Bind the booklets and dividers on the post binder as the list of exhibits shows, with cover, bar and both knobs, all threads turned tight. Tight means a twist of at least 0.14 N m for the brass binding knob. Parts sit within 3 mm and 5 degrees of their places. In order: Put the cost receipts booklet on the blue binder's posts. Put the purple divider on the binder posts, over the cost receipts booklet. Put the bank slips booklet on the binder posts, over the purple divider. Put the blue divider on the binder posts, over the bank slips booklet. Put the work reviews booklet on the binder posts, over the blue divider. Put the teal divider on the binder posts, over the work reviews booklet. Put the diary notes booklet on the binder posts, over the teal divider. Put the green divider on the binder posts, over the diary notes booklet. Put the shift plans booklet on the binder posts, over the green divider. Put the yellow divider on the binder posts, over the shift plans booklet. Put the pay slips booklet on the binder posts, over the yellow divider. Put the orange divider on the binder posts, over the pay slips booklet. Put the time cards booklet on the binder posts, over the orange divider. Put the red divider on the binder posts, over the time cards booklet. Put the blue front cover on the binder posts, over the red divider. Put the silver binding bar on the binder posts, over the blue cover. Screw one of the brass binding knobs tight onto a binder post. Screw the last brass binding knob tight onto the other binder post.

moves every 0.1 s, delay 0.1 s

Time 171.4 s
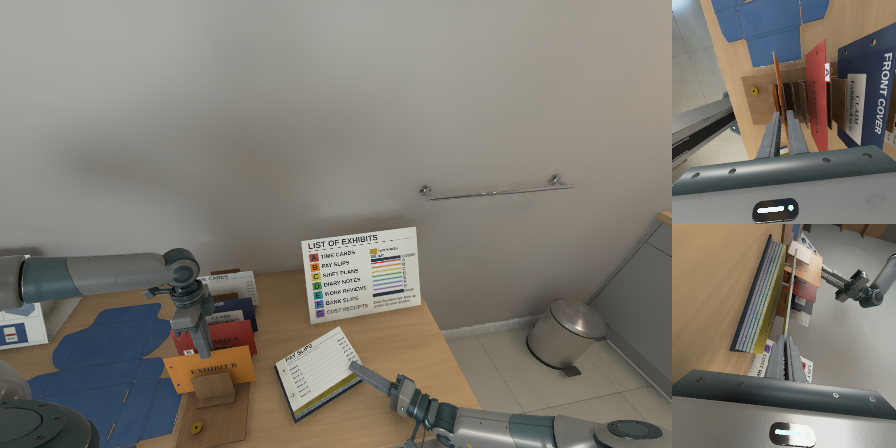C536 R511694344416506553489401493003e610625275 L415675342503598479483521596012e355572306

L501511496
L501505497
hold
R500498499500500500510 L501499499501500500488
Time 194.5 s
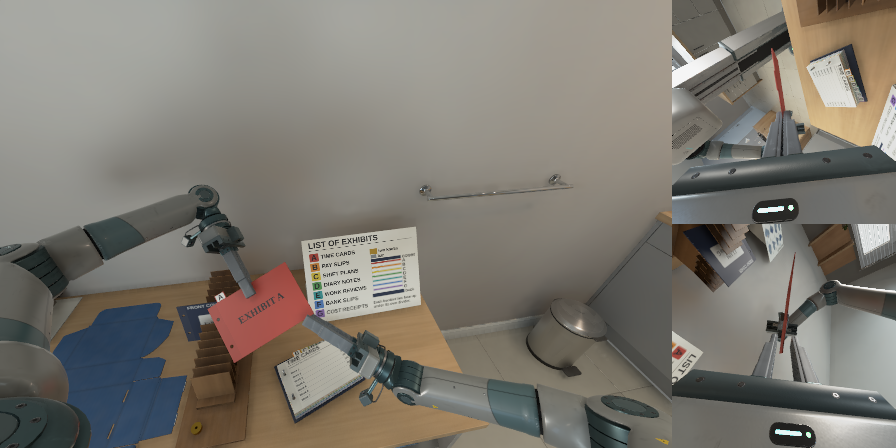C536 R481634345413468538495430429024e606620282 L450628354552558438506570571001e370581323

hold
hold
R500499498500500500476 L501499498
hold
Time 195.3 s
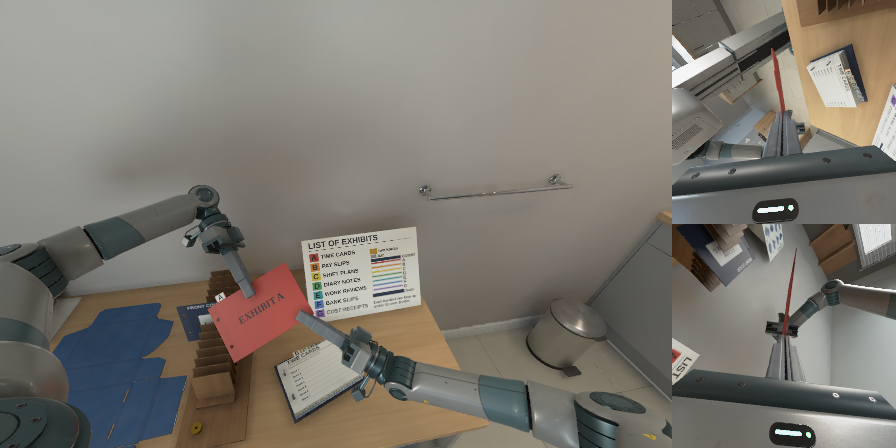C536 R479633346413468538494430429001e605620283 L451628354552558438506570571001e370581323

hold
R501499499
R502499498 L499497501
R508502495 L492489510
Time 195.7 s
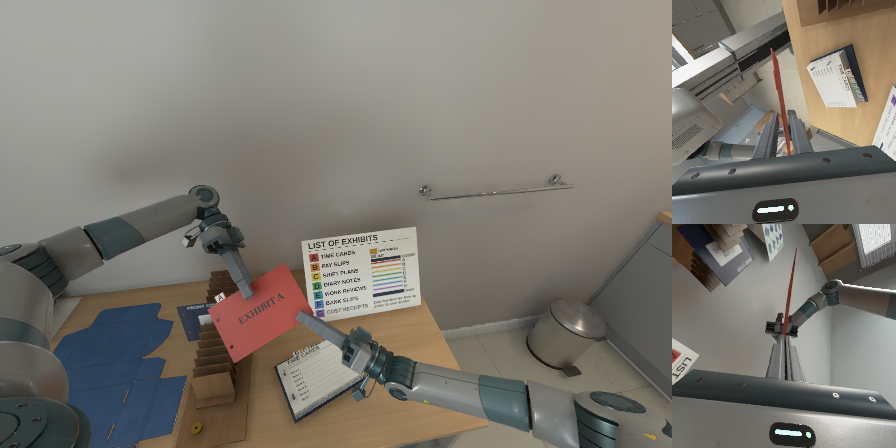C536 R479633346413468538495430429001e605620283 L450628354552558438506570571020e370581324

R516505492499501500500 L483481519501500501493
R522514493494501500500 L474485524504500504500e505489509
R525522496488501500500 L469496523508501508500
R528531499482501500500 L465511520512501513500
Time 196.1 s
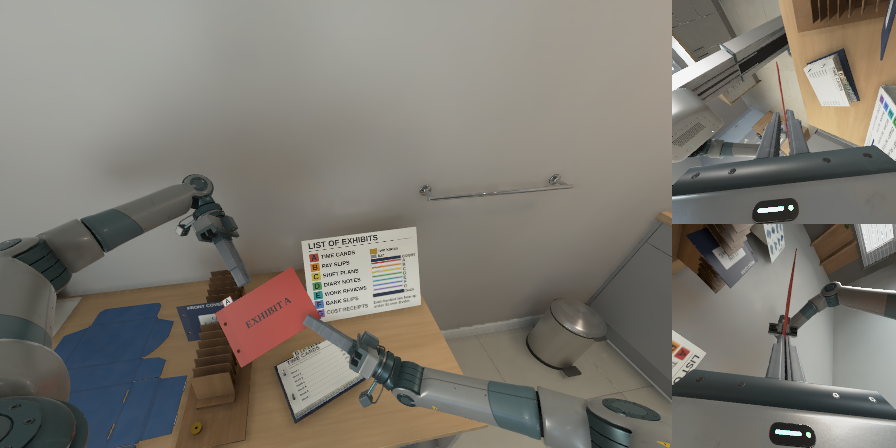C536 R485638344413471541494426433001e610620279 L443624361550562440503568573013e371578325

R530536499479501499500 L464521517515502516500
R532539499477502499500 L463526516516502517500
R533539499476502499500 L463527515517502518500
R533540499476502500500e516491495 L462526516517502518500
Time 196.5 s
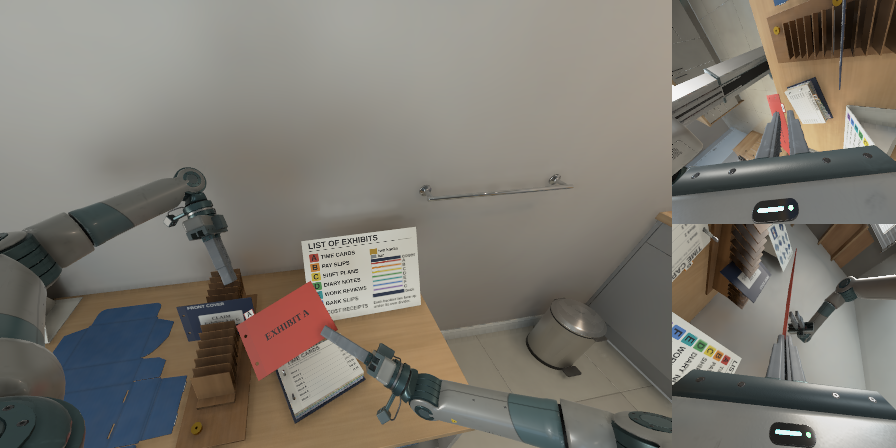C536 R495651345414484548492411455001e617619275 L430632368535580451493554584013e368575324

R533540499476501500500e515488498 L462526516517502518500
R533541499477501499500e513488500 L463526517517502517500
R532544499477502499500e510490500 L463527517517502517500
R525549498482502499500e500497503 L466533518515501516500
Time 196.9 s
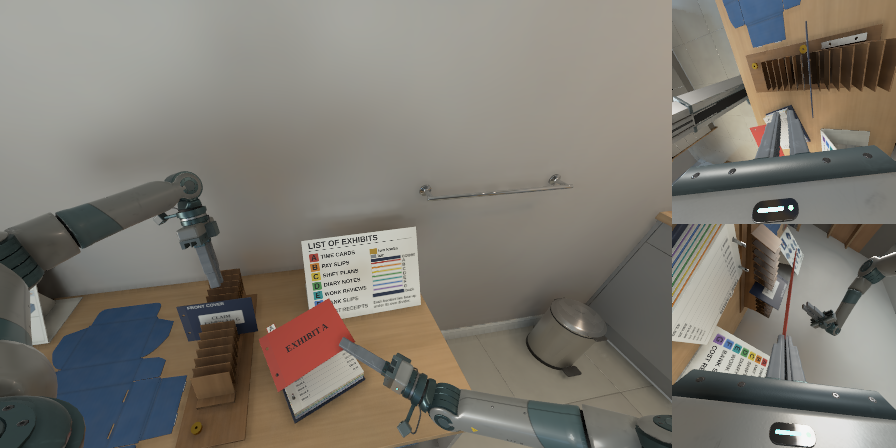C536 R506665345415499552490402482001e622615273 L417641374516593468486534593013e365573320

R518551498487501499500e489506505 L471538517513501513500
R510546499 L480538514508501509500
R504536499497500500500 L489532510505501505500
R501523499 L497519505
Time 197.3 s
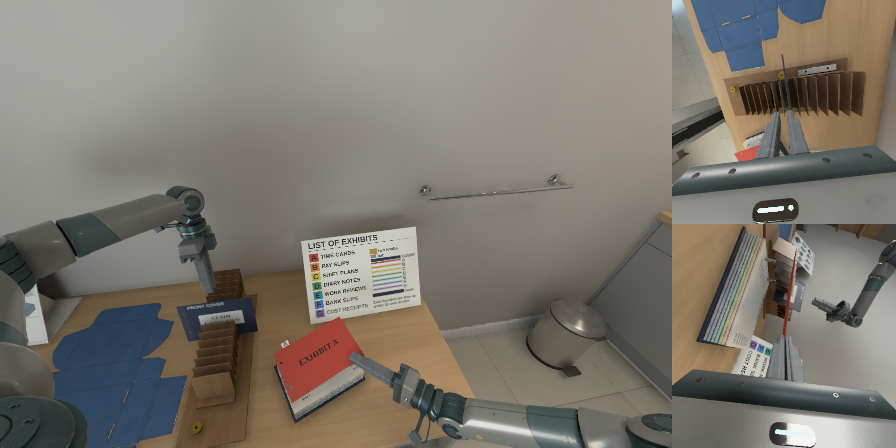C536 R511682345415505553490401493001e618618275 L409654379504598479484522596013e365575320

R500514498
R501507498 L501500499
hold
R501501499
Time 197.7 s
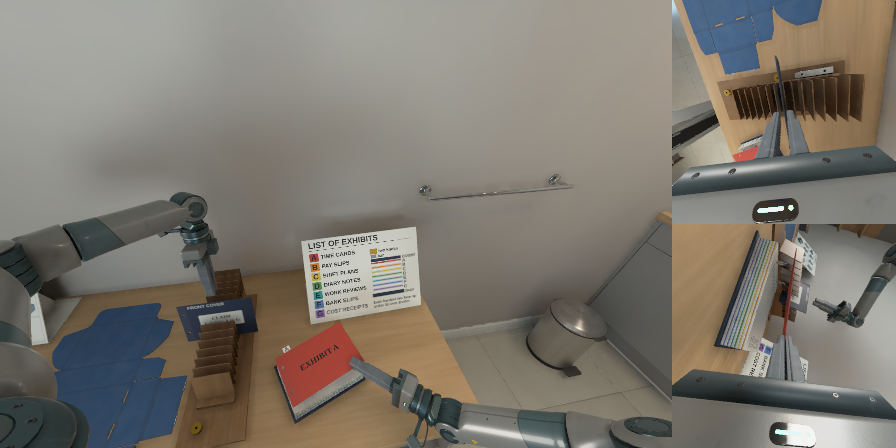C536 R511686345415505553490401494001e616620274 L408657380503598480484521597013e365576320

hold
hold
hold
R500498498500500500500
hold
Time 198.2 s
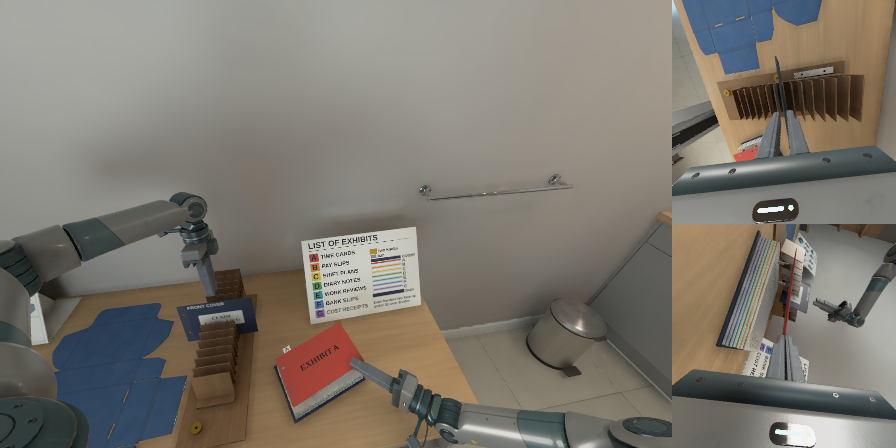C536 R511686345415506553490401494001e616620274 L408657380503598480484521597013e365576320

hold
R501501499 L501507497
R500504499 L502515495500499500500
R500509498 L502523493
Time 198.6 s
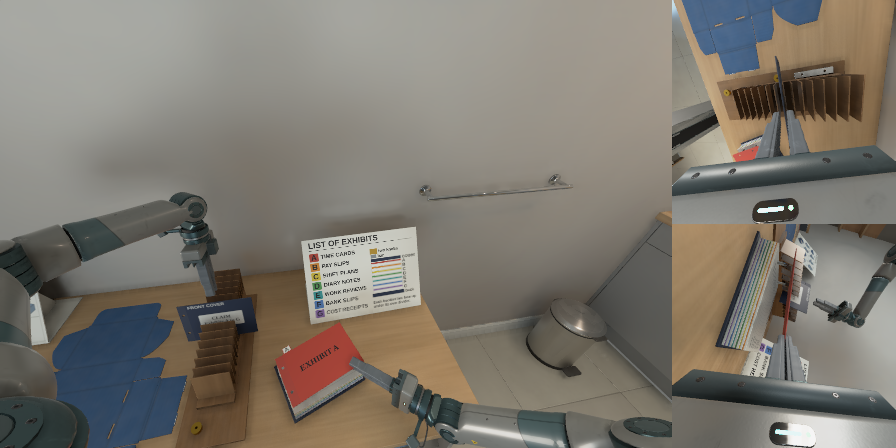C536 R511686345415506553489401494001e615621275 L408658380504598480484521597013e365577320

R500513498 L502524492
R500518498 L502524493
R500519499499500502500 L502523493
R501514499 L501520494
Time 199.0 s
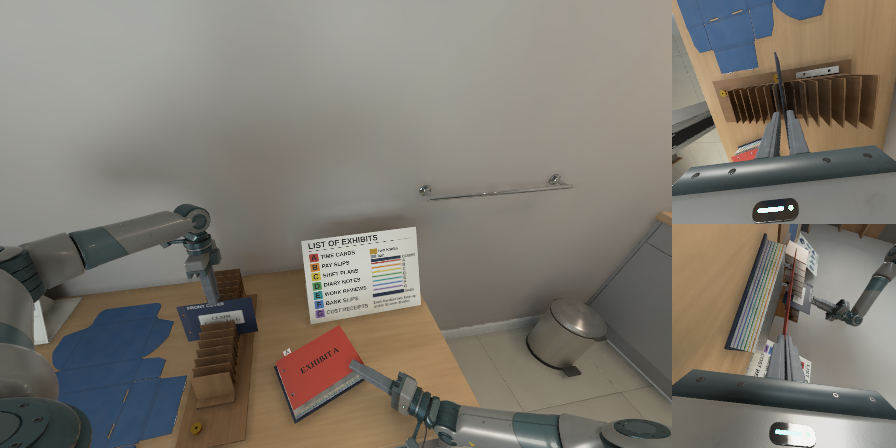C536 R511692345415505553490401494001e611624275 L409668378504598479483521596013e366580319

L501517495
L501510496
hold
L501500498
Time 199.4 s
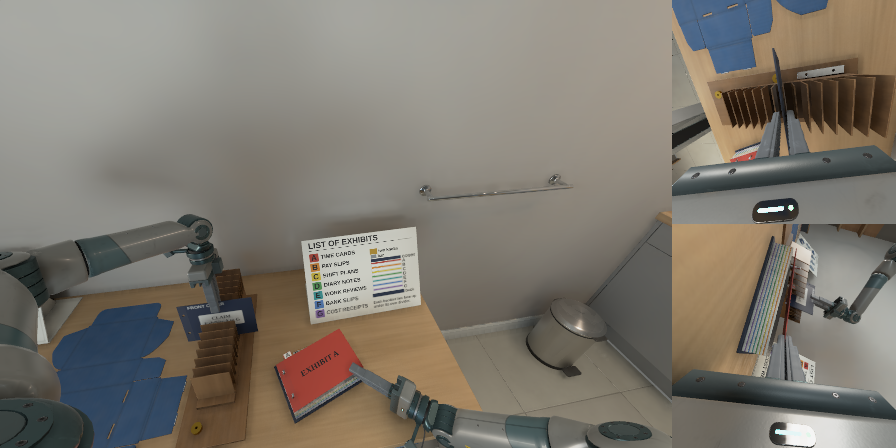C536 R511694344415505553491401495001e610625274 L409672376504598479483521596013e366581319

R500499499500500500512 L500499499500500500487
hold
hold
hold
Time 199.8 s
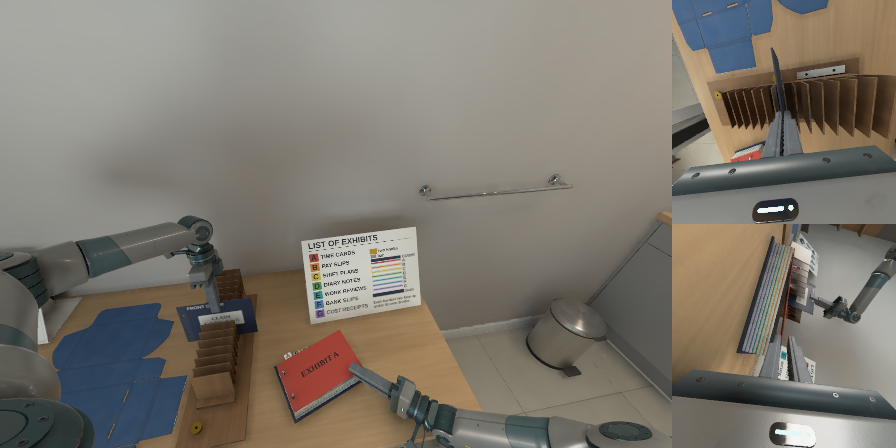C536 R511694345415505553491401495013e610625275 L409673377504598479483521596002e366582319

R502499499 L501497499
R506500499498500501500 L501488500
R513501501495500503500 L500476503
R523501502493500503500 L499459507
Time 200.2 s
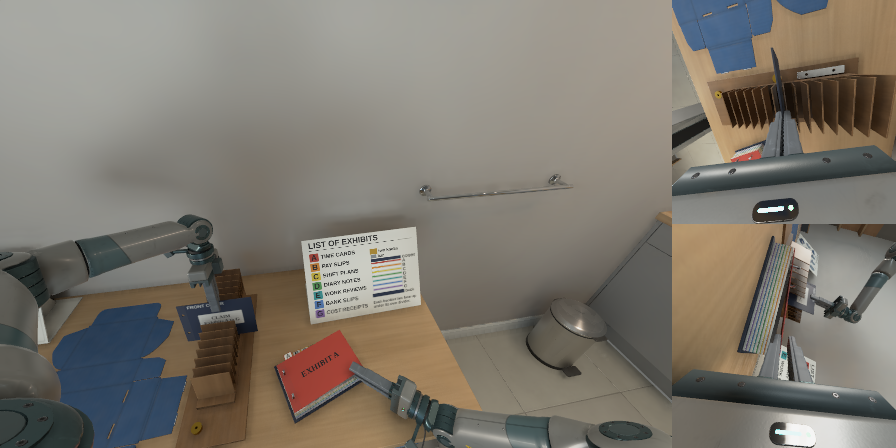C536 R513695345415505553493400499013e610624275 L409668377504598479483521596002e366581319

R533501504494500503500 L499446509e499482505
R542500505 L499437511
R543496506500500501511 L499433511
R526482503507500500500 L502432509499500499500
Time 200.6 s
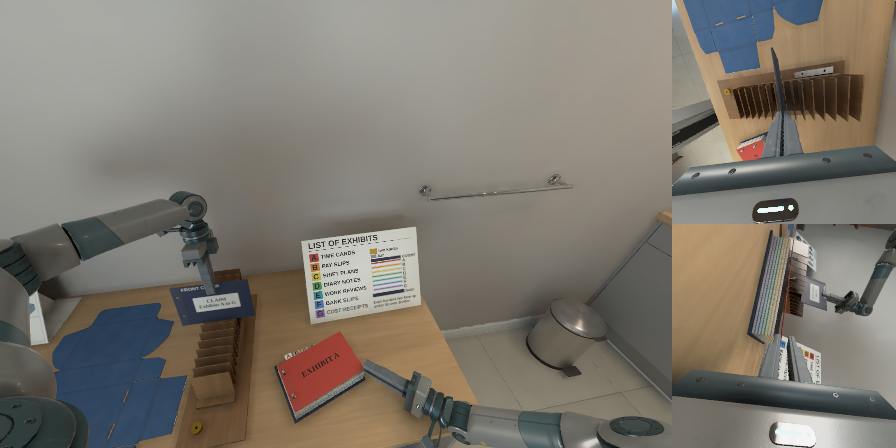C536 R525695347415506552495400503025e614621275 L409650381504598480483521596002e365574320

R503466500513500500500 L506435504497500497500
R480452496519500500500e509492499 L519451492493499492500
R468447494521499500500e506494500 L532470479488499488500
R462444493522499500500e502497502 L542486470485499485500
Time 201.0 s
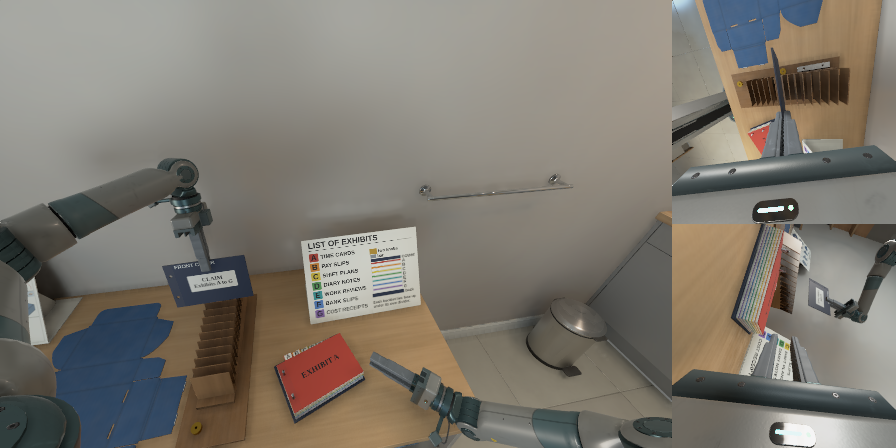C536 R522682347415496552494401484024e618618274 L413633380511596473484528595002e366571322

R461445492522499500500 L545492467483499483500
R461444492522499500500 L546494466483498483500
R461445491522499500500 L546494465483498483500
R461444491523498500500 L546494465484498483500e505511502
